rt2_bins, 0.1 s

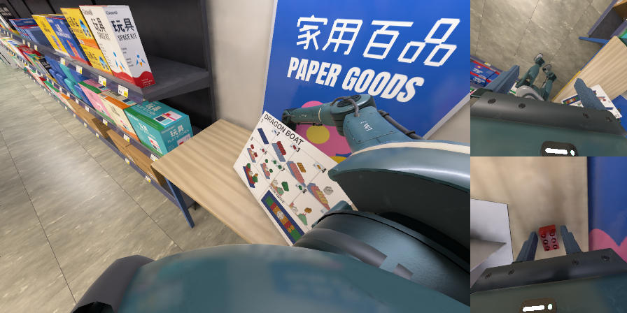R 472 -577 22, -1 -1 -100, 31 -95 1, 46. L 355 268 522, 0 1 -100, 65 -76 -1, 110. Base. Head -33 45. Camera 98 -44 580, 60 -39 -70, -54 -84 0

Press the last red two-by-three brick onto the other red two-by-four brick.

0 129 128 127 128 128 128 149 128 128 128 128 128 128 0 128 128 128 128 128
